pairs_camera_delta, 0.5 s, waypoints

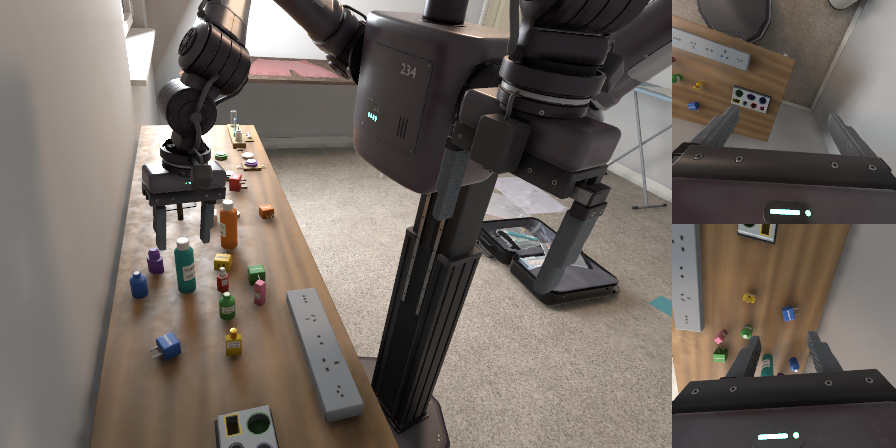R -243 22 679, -18 87 45, -80 13 -58, 58. L 141 13 386, -11 84 53, 52 50 -69, 110. Base. Camera 1480, 11 -85 -52

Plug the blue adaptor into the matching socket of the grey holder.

R: position x=-39 y=+68 z=+54 rotation rx=-8.5 ry=+28.9 rz=+16.5 | L: position x=+0 y=-1 z=-1 rotation rx=-0.1 ry=+0.0 rz=+0.0 | base forward=+0 left=+0 turn_left=+0.0
